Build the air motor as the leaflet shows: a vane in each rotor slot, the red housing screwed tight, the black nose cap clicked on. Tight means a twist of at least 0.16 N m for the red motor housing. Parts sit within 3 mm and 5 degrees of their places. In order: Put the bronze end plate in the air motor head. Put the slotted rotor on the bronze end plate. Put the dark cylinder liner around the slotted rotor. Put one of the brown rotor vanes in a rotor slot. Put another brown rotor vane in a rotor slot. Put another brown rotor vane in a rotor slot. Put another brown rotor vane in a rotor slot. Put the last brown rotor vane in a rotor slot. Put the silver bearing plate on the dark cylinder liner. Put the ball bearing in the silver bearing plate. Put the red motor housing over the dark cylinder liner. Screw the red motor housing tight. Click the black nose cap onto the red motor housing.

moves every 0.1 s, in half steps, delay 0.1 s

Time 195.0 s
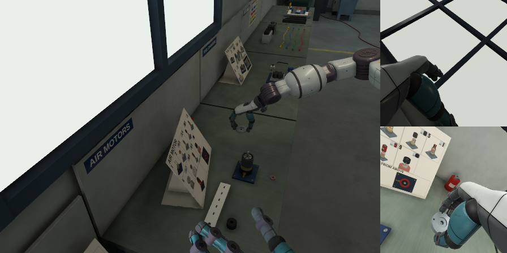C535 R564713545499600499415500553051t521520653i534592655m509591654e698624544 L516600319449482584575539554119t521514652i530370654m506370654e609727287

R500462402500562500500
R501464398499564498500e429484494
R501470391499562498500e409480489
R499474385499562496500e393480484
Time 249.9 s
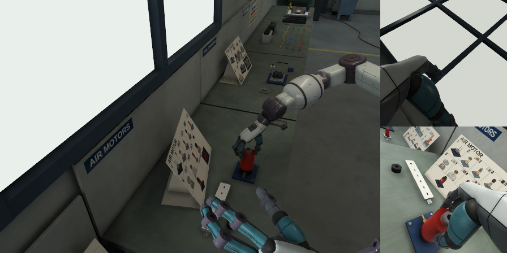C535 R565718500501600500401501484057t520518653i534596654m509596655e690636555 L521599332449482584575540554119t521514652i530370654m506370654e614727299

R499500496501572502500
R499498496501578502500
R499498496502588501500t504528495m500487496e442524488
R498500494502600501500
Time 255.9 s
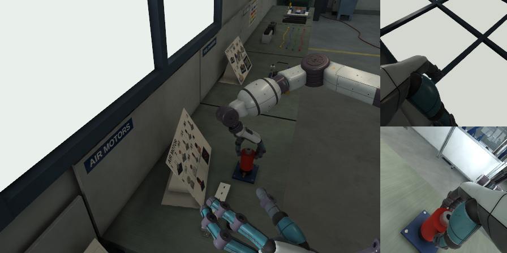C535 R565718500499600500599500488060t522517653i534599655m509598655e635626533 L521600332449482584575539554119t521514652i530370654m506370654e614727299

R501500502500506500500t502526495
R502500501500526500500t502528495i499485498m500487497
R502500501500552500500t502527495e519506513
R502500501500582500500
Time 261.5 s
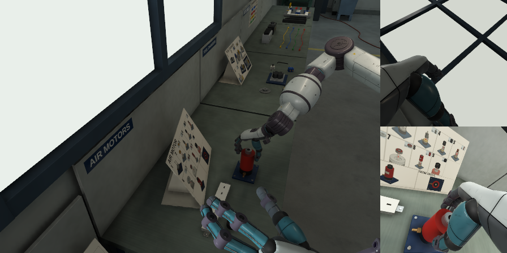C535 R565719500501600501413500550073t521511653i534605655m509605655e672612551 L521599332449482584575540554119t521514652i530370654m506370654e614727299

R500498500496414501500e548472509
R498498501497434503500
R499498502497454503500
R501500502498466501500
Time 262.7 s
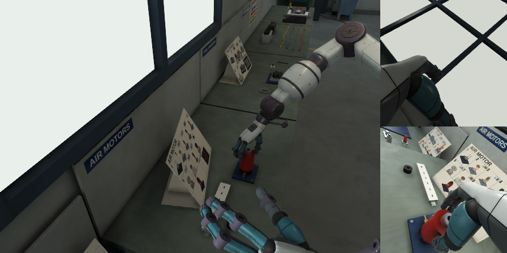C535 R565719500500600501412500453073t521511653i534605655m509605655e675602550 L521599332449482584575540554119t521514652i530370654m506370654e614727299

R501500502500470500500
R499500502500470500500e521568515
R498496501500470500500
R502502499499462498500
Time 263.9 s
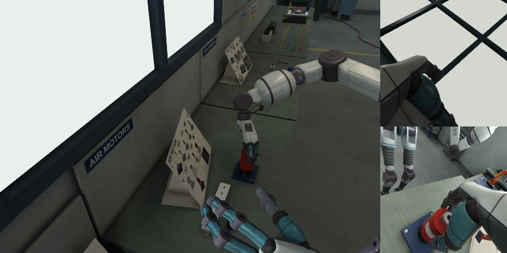C535 R565719500498600499532499405073t521511653i534605655m509605655e653628544 L521600332449482584575539554119t521514652i530370654m506370654e614727299

R498500499505388496500e403486445
R498500501505388496500e413470446
R500502500507400496500t500504500i500497500m500496500
R498498501508418498500t500508500i500493500m500493500e453476468
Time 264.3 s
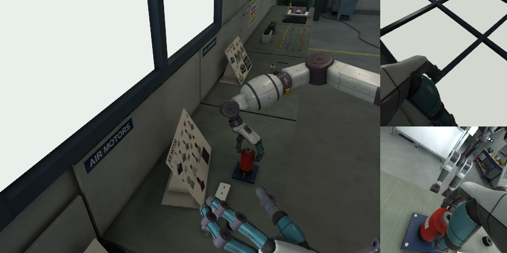C535 R565719500499600498590500457073t521511653i534605655m509605655e637624534 L521600332449482584575539554119t521514652i530370654m506370654e614727299

R499498502506446498500t500510500i500491500m500490500
R501500502504474499500t500504500i500495500m500495500
R501500504t500498500i500500499m500499500
Rt500509499i500495499m500496498
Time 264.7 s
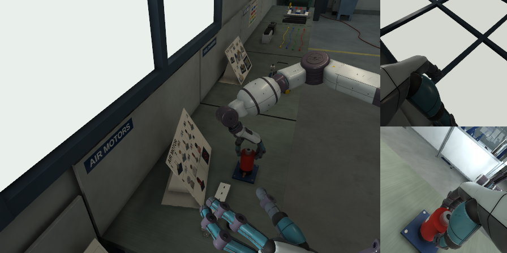C535 R565719499500600499599500488061t521517653i534599655m509597655e634623532 L521599332449482584575539554119t521514652i530370654m506370654e614727299

R499500502t501520498i499491499m500491498
R498500501502514499500t502529496i499487499m499487497
R500500500502536499500t503527496e510504507
R501500502500564500500t503528495i499485498m499485496
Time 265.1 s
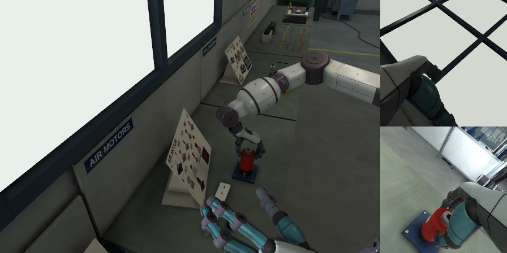C535 R565719500500600500598500481058t521519653i534597654m509597654e635623532 L521600332449482584575539554119t521514652i530370654m506370654e614727299

R501500502499590502500e547512532
R502502501499606502500e564510542
R502500501497612503500
R502500501496612501500e592506550
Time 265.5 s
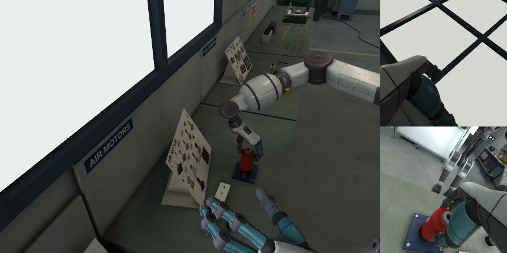C535 R565719500500600502567501426057t521519653i534597654m508596654e646625540 L521599332449482584575540554119t521514652i530370654m506370654e614727299

R502500501497612503500
R502500499497612503500e607490546
R502500499497612505500
R502500499497602505500e594476531
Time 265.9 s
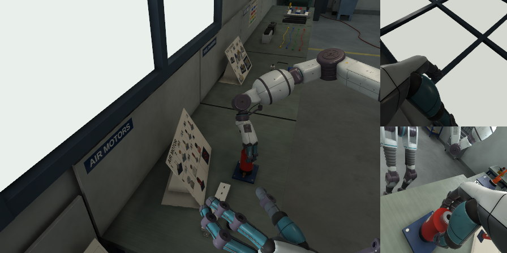C535 R565719500501600501492501400057t521518653i534597654m508596654e666623549 L521599332449482584575540554119t521514652i530370654m506370654e614727299

R504500499497590505500
R501500498497580503500e556458513
R501500498497566503500
R501500496499550504500
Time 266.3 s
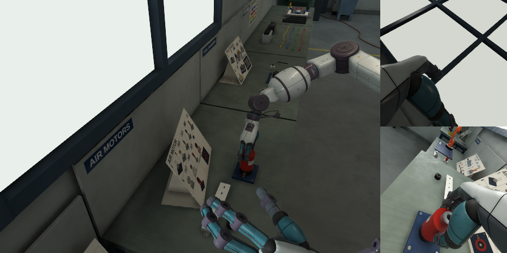C535 R565719500501600500435501424057t521518653i534596654m508596654e677615552 L521599332449482584575539554119t521514652i530370654m506370654e614727299

R501500496499538504500
R501500496499534502500
R501500496501534502500
R501500496501534502500e486450487
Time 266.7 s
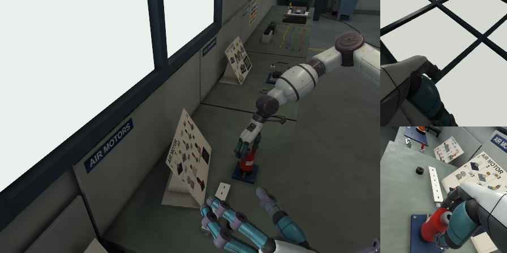C535 R565719500501600500416501446057t520518653i534596654m508596654e677606551 L521599332449482584575540554119t521514652i530370654m506370654e614727299

R501500496499532502500e496470493
R500500494499534502500e509506503
R500500494501536502500e522538512
R501500496501538502500
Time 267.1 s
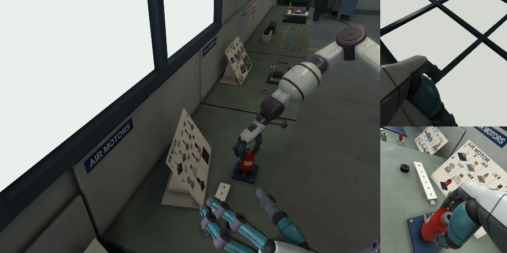C535 R565719500501600500405501469057t519518653i534596654m508596654e678605551 L521599332449482584575540554119t521514652i530370654m506370654e614727299

R501500496499538502500
R501500496499536502500t506529495i498487498m501486497
R501500496501542502500
R501500496501560502500
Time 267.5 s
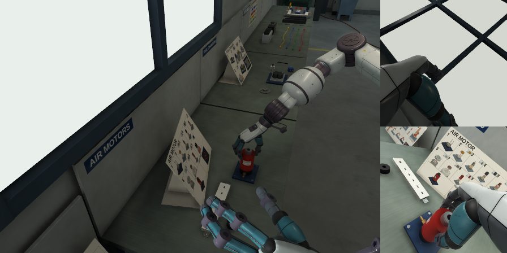C535 R565719500501600499400501496057t519518653i534596654m509596654e681613553 L521599332449482584575539554119t521514652i530370654m506370654e614727299

R498500494501576504500e474534497
R498500494501588502500
R498500494502600501500e419516480
R498500494502608501500e397514470
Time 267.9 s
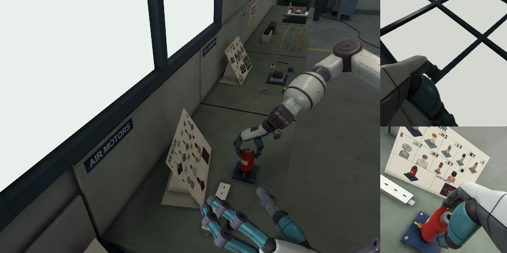C535 R565719501500600498413501550057t521518653i534596654m509596655e672619551 L521599332449482584575540554119t521514652i530370654m506370654e614727299

R496500495502610501500
R496500495502610499500e387518456
R496500495501610498500
R495500497501612498500e402528452
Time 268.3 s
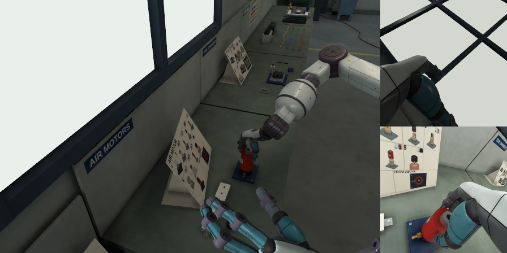C535 R566719500499600498475501597057t521518653i534596654m509596655e652623543 L521599332449482584575539554119t521514652i530370654m506370654e614727299

R495500497501612498500t505527495m500487497
R495500497501598498500t502513499i499494500m500494499e434524461
R495500497501578498500t501500500i500501500m500500501e451510469
R496500499501552498500t500499500m500501500
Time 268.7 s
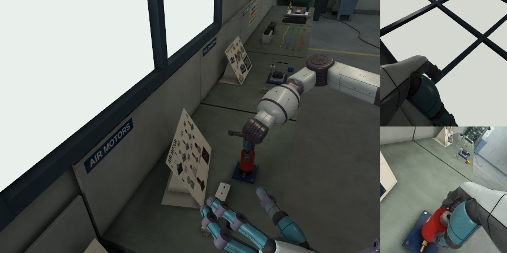C535 R566719500499600499547501588058t521518653i534597655m509597655e640628536 L521599332449482584575539554119t521514652i530370654m506370654e614727299

R498500499499528498500
R498502499500498500500t500499500i500500499m500500499
R498500499500466500500t500499500i500501500m500501500
R499500498502436499500t500495500i500505500m500504500e521474515
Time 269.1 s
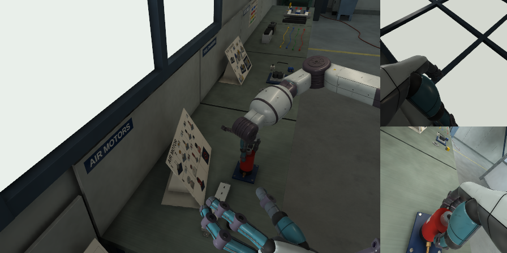C535 R565719500499600500558501582062t520516653i534599654m509599655e639629536 L521600332449482584575539554119t521514652i530370654m506370654e614727299

R500498500502412499500t501494500i500508501m501507500
R502498499502398499500i500505500m501507499e556464534
R502498499500394500500t501498500i500501500m500503500
R502500499501394502500m500499500e585470542
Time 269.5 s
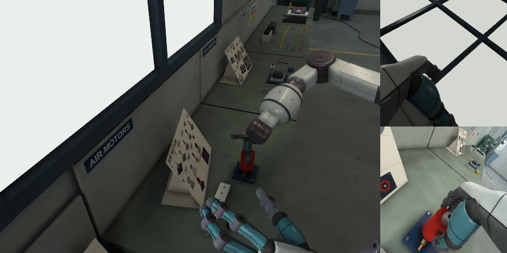C535 R565719500501600501497499600075t521511653i534606655m510606654e649622542 L521600331449482584575539554119t521514652i530370654m506370654e614727299

R502500501499394502500
R502498499499394502500m500499500e604480540
R504500501499394502500
R502498501499398502500e601488531
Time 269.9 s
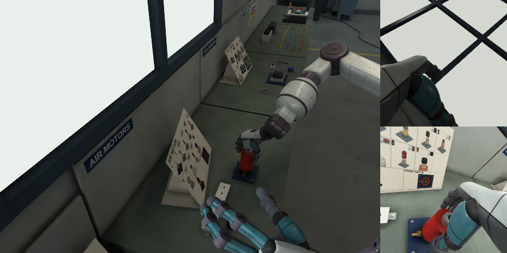C535 R565719500501600501429500570074t521511653i534605655m509605655e668618550 L521600332449482584575539554119t521514652i530370654m506370654e614727299

R501498502498402501500
R501500502498410501500t500503500i500497500m500497500
R501500502496424501500t500506500i500493500m500493500e551504512
R499498502497448503500t500509500i500490500m500490500e538514510
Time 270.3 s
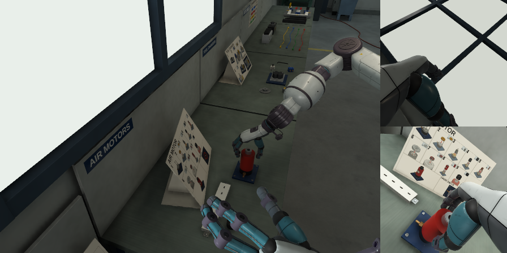C535 R565719500501600502401501510071t522512653i534603655m509603655e681615553 L521599332449482584575540554119t521514652i530370654m506370654e614727299

R499500502497474503500t500510500i500495500m500495500
Rt500499500i500495500m500499500
Rt500507500m500496499
Rt500517498i499492499m500490498
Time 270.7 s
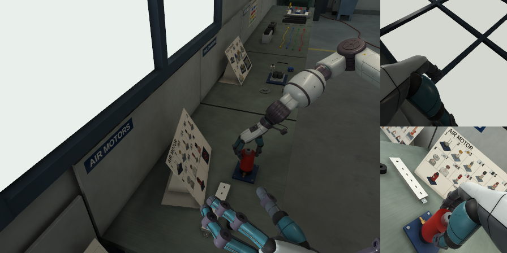C535 R565719500500600501400500492061t522516654i534596655m509598655e683617554 L521599332449482584575540554119t521514652i530370654m506370654e614727299

R500500500498512501500t501528495i498488498m499486496
R500500500498536501500
R500500500500560500500t501529495i499486498m499485497
R498500501500580500500e460522493
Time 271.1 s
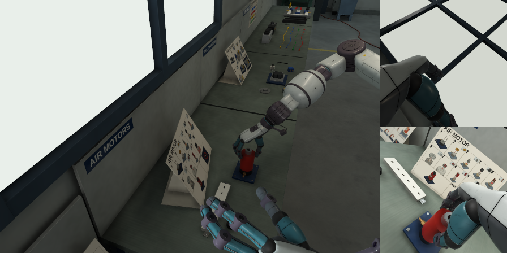C535 R565719500500600500400500509057t522518653i534595655m508596654e682621554 L521599332449482584575539554119t521514652i530370654m506370654e614727299

R498500501500588500500
R499500498500580500500m500485496e432510482
R499500498502568499500
R500500500502548499500t502526495i498487498m500486496
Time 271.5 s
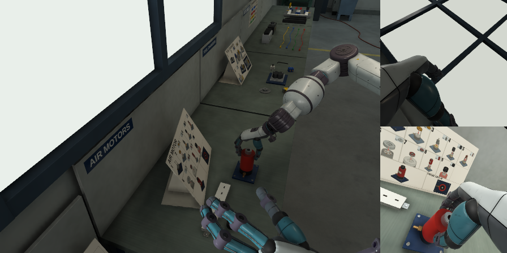C535 R565719500499600499422500562057t521518653i534595655m509596655e671623551 L521600332449482584575539554119t521514652i530370654m506370654e614727299

R502500499502534499500t502525496i498488498
R502500499501526498500m500487497
R501500498501524498500e470496490
R501500498499524498500
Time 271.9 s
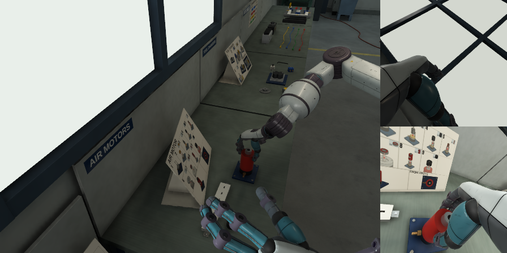C535 R565719500499600500439500580057t522518653i534595655m509596655e664624549 L521599332449482584575539554119t521514652i530370654m506370654e614727299

R501500498500524500500
R501500498500524500500
R501500498500524500500
R501500498499524498500
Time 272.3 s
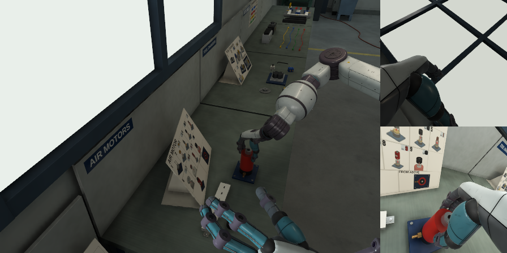C535 R565719500499600500454500589057t521518653i534595655m509596655e660626547 L521600332449482584575539554119t521514652i530370654m506370654e614727299

R501500498499522498500e474498489
R501500498499522498500
R501500498500524500500
R501500498500526500500
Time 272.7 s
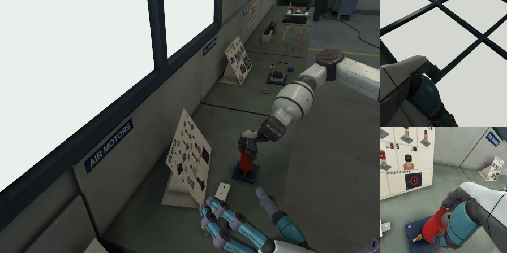C535 R565719500499600500470500595057t521518653i534595655m509596655e655626545 L521600332449482584575539554119t521514652i530370654m506370654e614727299

R501500498499524498500
R501500498499524498500
R501500498500524500500
R503500497500524500500e478502490
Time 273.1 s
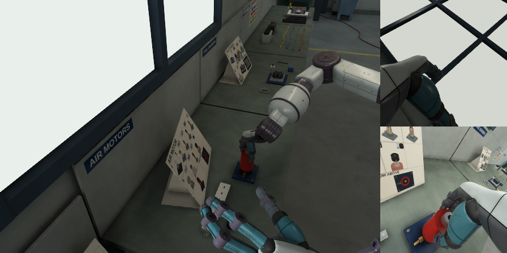C535 R565719500499600500487500599057t520518653i534595655m509597655e651628543 L521600332449482584575539554119t521514652i530370654m506370654e614727299

R503500497499524498500
R501500498499520498500t505524496
R501500498499514498500
R502498499500496500500
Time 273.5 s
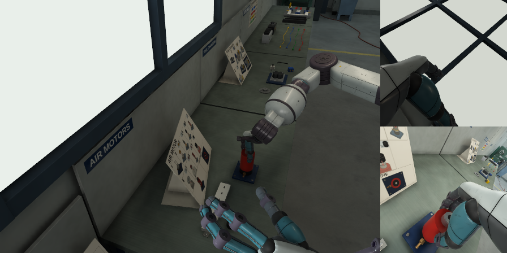C535 R565719500500600501501499600057t520518653i534595655m509597655e648629541 L521600332449482584575539554119t521514652i530370654m506370654e614727299

hold
hold
hold
hold
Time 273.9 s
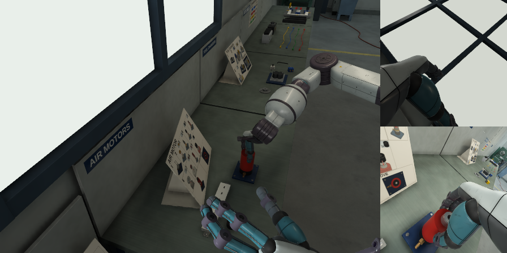C535 R565719500500600501498499600057t522518653i534595655m509596655e649628542 L521599332449482584575539554119t521514652i530370654m506370654e614727299

R499500498500506500500
R499500498500512500500
R499500498500514500500
R500500500500516500500
R502498499500512500500
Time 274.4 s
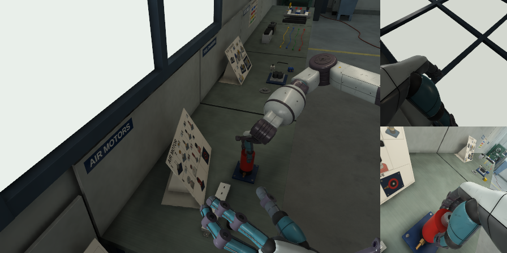C535 R565719500500600501505499600057t520518653i534595655m509597655e647630541 L521599332449482584575539554119t521514652i530370654m506370654e614727299

R502498499500508500500
R501500498500506500500
R501500498500508500500
R500500500500500500500
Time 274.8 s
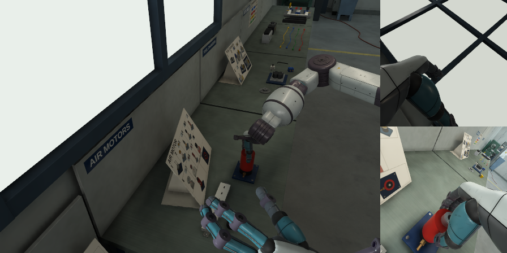C535 R565719500500600501510499599057t520518653i534595655m509597655e647630540 L521599332449482584575539554119t521514652i530370654m506370654e614727299

Rt507525496
R502498499
hold
hold
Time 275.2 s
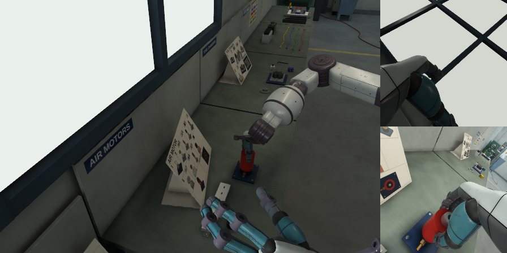C535 R565719500500600501509499600057t521518653i534595655m509597655e647630541 L521599332449482584575539554119t521514652i530370654m506370654e614727299

Rt505521497i498489498m499488497
Rt502509499i499496499m500495499
Rt500499500i500501500m501500500
Rm500501500
Ri500501500
Rt501500500m500501500
Rt500498500i500502500m500502500
Rt501495500i500507500m500506500
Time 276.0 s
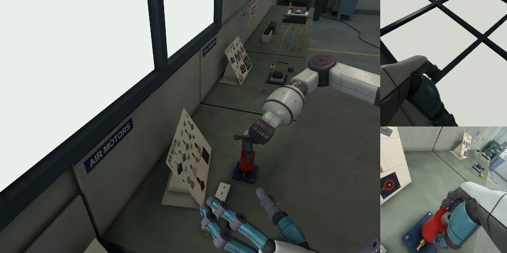C535 R565719500500600501509499600063t521515653i535597655m510600655e647630541 L521599332449482584575539554119t521514652i530370654m506370654e614727299

Rt501492500i499510500m500508500
Rt501495500i499507500m500505500
Rt500498500
Rt500501500
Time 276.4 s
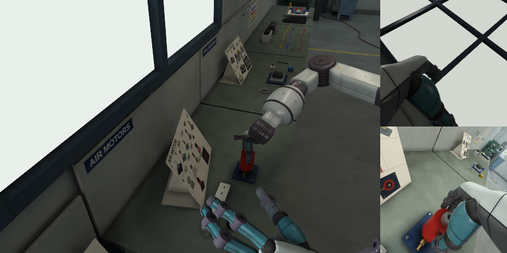C535 R565719500500600501509499600075t521510653i534606655m510606655e647630541 L521599332449482584575539554119t521514652i530370654m506370654e614727299

hold
Ri500499500
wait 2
R500482500
R500462500
R500448500
R502448499e505472503
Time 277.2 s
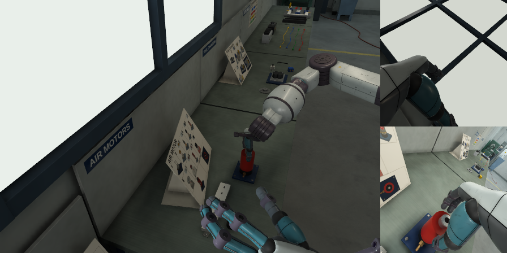C535 R565712500499600501510499600075t521510653i534605655m510606655e648628541 L521599332449482584575540554119t521514652i530370654m506370654e614727299

R500452500e505472503
R498458499e502476501
R499474498
hold
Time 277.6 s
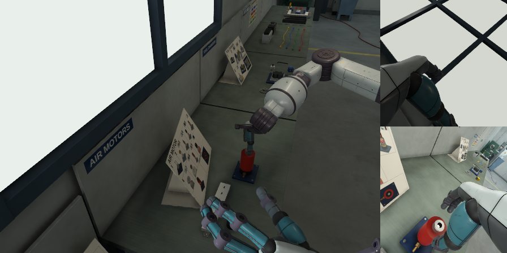C535 R565704500499600501509499600075t521510653i534605655m510606655e649623542 L521600332449482584575539554119t521514652i530370654m506370654e614727299

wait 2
Rt500499500i500502500m499499499
Rt500494501i497508501m498485495
Rt500486501i493514501m497463477
Rt500481499i491519499m499456456
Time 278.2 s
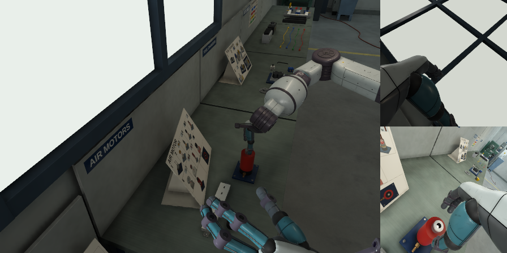C535 R565704500500600501509499600077t521506654i532611656m508596651e649623542 L521599332449482584575539554119t521514652i530370654m506370654e614727299

Rt500483498i492513498m501467453
Ri494509497m502485467
hold
Rm500498492
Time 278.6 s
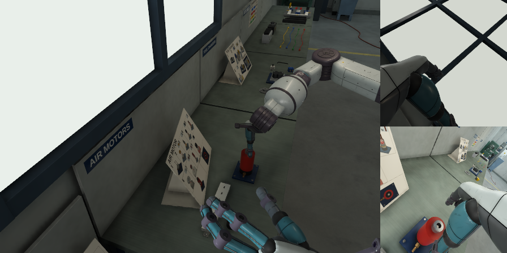C535 R565704500500600501509499600084t521487652i522628653m508555600e649623542 L521599332449482584575539554119t521514652i530370654m506370654e614727299

Rm500500494
hold
hold
R495478483501486496500t500502501i500497501e492476494
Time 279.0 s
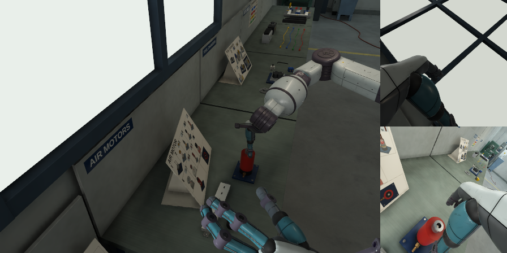C535 R565704500500600501509499600084t521487652i521628653m508554593e649623542 L521599332449482584575539554119t521514652i530370654m506370654e614727299

R486460460499470490500t500506501i500493501e478442483
R477466430501456483500t500509501i500490501e458442471
R473492410503448480500t500511501i500490500e440468459
R471512402504444478500t500510501i500491500e435486457
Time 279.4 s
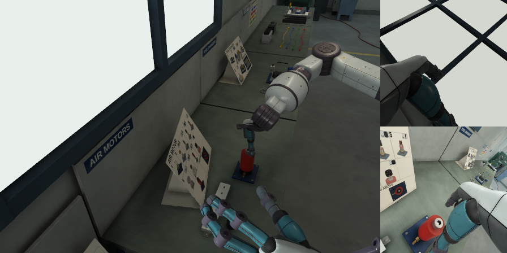C535 R563699490508600502486499599073t521493653i521618655m508554593e641614536 L521599332449482584574540554119t521514652i530370654m506370654e614727299

R471518408506442479500t500507500i500490500e436490454
R475524414509442481500i500490500e438492454
R477528415509442481500t500501498i500489500e440496453
R480528416511442482500t500505499i500490500e444496450
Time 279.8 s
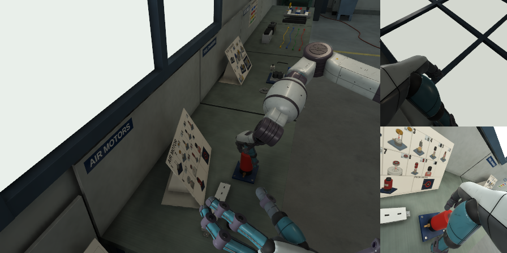C535 R558703471520597514447499585057t522502653i521606655m508554593e627612525 L521600332449482584575539554119t521514652i530370654m506370654e614727299

R480528416513442486500t500508500i500495500e447494447
R480532418515440487500t500510500i500497500e449494446
R483536420515440487500t500511500e449506448
R483536422517442489500t500502500i500496500e452518451
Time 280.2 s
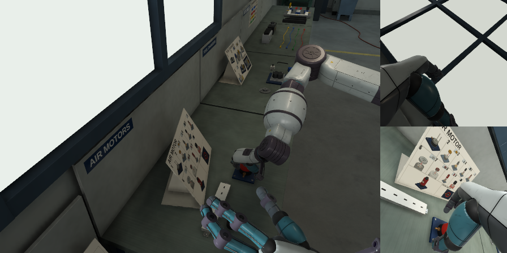C535 R554709455521592533416499554044t522511653i521598655m508554593e616611513 L521600332449482584575539554119t521514652i530370654m506370654e614727299

R483536422519442492500t500509500i501488499m500500498e456514448
R485536419519442494500t500501500i500500499m500500501e455506440
R486536417520442496500t500502500i500502500m500500501e456500436
R487542414520442498500t500501500i499506501e461526447
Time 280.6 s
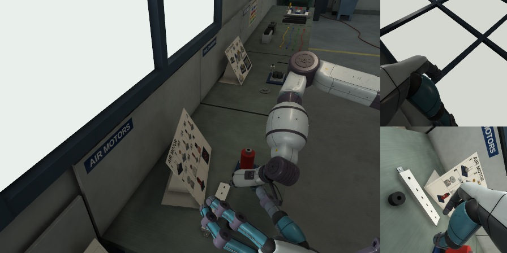C535 R550716439508585553401500515035t522518653i522593654m508554592e606613500 L521599332449482584575540554119t521514652i530370654m506370654e614727299

R485544415519442501500e471566467
R485546421517448501500t500501500i500501500e482590482
R485542429514456504500e490592486
R486532439510464505500e494578487
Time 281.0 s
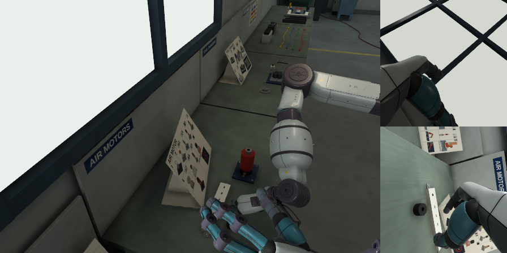C535 R546724422485576563403501476036t522519653i521597655m508554593e601628494 L521600332449482584575539554119t521514652i530370654m506370654e614727299

R492530450507474504500e497566490
R496518472505486503500e501542498
R498504492501494504500e502514501
hold
